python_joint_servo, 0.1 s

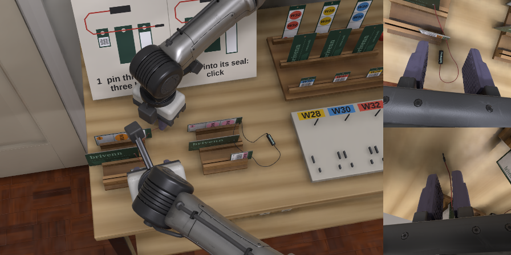R joints 0 6 -34 83 5 -80 -13, 331 -88 39, 0 0 -100, -71 70 0, 16. L joints 15 26 -57 88 53 -49 132, 363 57 89, 5 -56 -83, -100 -9 0, 46. Torso joints 668. Base. Camera 360 378 884, -9 -45 -89, -98 17 2
right.servo_j([-0.002, 0.103, -0.585, 1.446, 0.085, -1.389, -0.220])
right.gripper.move(0.016)
left.servo_j([0.254, 0.462, -0.998, 1.528, 0.926, -0.849, 2.306])
left.gripper.move(0.046)
torso.move(0.668)
base.move(0.000, 0.000, 0.000)

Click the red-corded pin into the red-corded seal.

right.servo_j([0.000, 0.103, -0.588, 1.430, 0.087, -1.373, -0.227])
left.servo_j([0.272, 0.427, -1.020, 1.532, 0.713, -1.010, 2.496])
left.gripper.move(0.017)
